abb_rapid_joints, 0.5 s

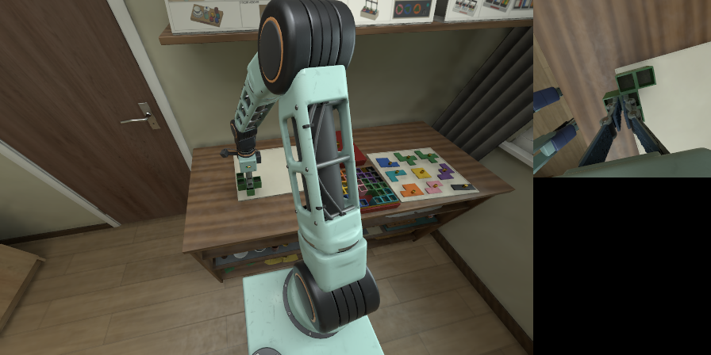R joints -7 31 7 111 -6 37 -71, 478 108 130, 2 1 -100, 100 0 2, 6. Torso joints 382. Base. Camera -4 121 734, 63 -11 -77, -18 -98 0
MoveAbsJ [-7.4,31.3,7.5,111.3,-6.3,36.6,-71.4], vmax, fine, tool0;
g_MoveTo 5.9;
Set_torso [381.6];
Set_base [0.0,0.0,0.0];

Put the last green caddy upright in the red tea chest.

MoveAbsJ [-11.0,20.6,8.7,133.1,-6.4,26.2,-65.2], vmax, fine, tool0;
g_MoveTo 0.1;
Set_base [0.0,-0.3,0.0];
